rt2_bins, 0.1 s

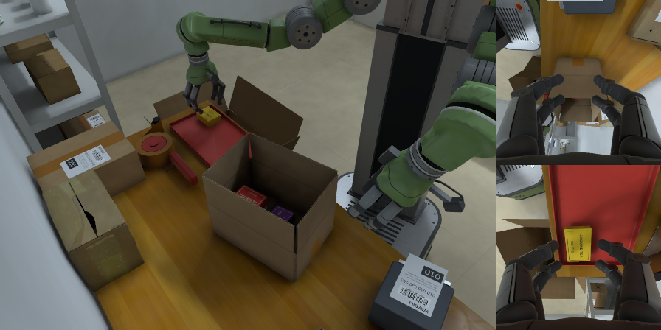R 341 -500 821, 0 0 -100, 97 -24 0, 57, tips 19 -36 146, 18 36 146, -18 36 146, -18 -36 146. L 587 154 990, 1 -42 -91, 100 3 0, 44, tips 19 30 147, 18 -30 146, -18 -30 147, -18 31 146. Base. Camera 1056 298 1536, -54 -49 -69, -62 78 -7

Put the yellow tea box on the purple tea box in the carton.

0 128 128 127 128 128 128 140 128 128 128 128 128 128 128 128 128 128 128 128 128 128 128 128 128 128 165 128 128 128 128 128 128 128 128 128 128 128 128 128 128 128
